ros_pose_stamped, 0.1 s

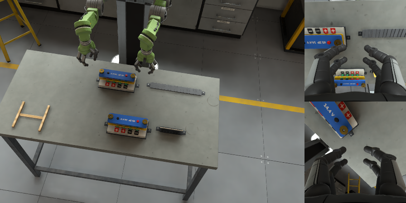R 552 -162 187, -1 0 -100, 82 -57 -1, 42, tips 18 -29 146, 18 29 146, -18 29 146, -18 -29 146. L 552 171 188, 1 0 -100, 3 100 0, 42, tips 18 29 147, 18 -29 146, -18 -29 147, -18 29 147. Base. Camera 1629 290 1548, -54 -3 -84, -15 99 6
right_pose: {position: {x: 0.5517, y: -0.1615, z: 0.1871}, orientation: {x: -0.885, y: -0.465, z: 0.002, w: 0.003}}
right_gripper: {position: 0.0422}
right_thumb: {thumb_x: 0.0181, thumb_y: -0.0292, thumb_z: 0.1464}
right_index: {index_x: 0.0184, index_y: 0.0290, index_z: 0.1464}
right_middle: {middle_x: -0.0184, middle_y: 0.0293, middle_z: 0.1461}
right_ring: {ring_x: -0.0184, ring_y: -0.0294, ring_z: 0.1464}
left_pose: {position: {x: 0.5524, y: 0.1709, z: 0.1884}, orientation: {x: 0.015, y: 1.000, z: -0.002, w: 0.003}}
left_gripper: {position: 0.0422}
left_thumb: {thumb_x: 0.0184, thumb_y: 0.0290, thumb_z: 0.1466}
left_index: {index_x: 0.0184, index_y: -0.0292, index_z: 0.1464}
left_middle: {middle_x: -0.0184, middle_y: -0.0293, middle_z: 0.1467}
left_ring: {ring_x: -0.0184, ring_y: 0.0293, ring_z: 0.1469}
base: {forward: 0.0000, left: 0.0000, turn_left: 0.000}

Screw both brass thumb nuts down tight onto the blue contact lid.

right_pose: {position: {x: 0.5531, y: -0.1648, z: 0.1902}, orientation: {x: -0.886, y: -0.465, z: 0.003, w: 0.002}}
right_gripper: {position: 0.0416}
right_thumb: {thumb_x: 0.0181, thumb_y: -0.0285, thumb_z: 0.1461}
right_index: {index_x: 0.0184, index_y: 0.0287, index_z: 0.1463}
right_middle: {middle_x: -0.0184, middle_y: 0.0291, middle_z: 0.1461}
right_ring: {ring_x: -0.0184, ring_y: -0.0294, ring_z: 0.1461}
left_pose: {position: {x: 0.5519, y: 0.1750, z: 0.1906}, orientation: {x: 0.015, y: 1.000, z: 0.000, w: 0.001}}
left_gripper: {position: 0.0428}
left_index: {index_x: 0.0184, index_y: -0.0298, index_z: 0.1471}
left_middle: {middle_x: -0.0184, middle_y: -0.0290, middle_z: 0.1467}
left_ring: {ring_x: -0.0184, ring_y: 0.0291, ring_z: 0.1469}
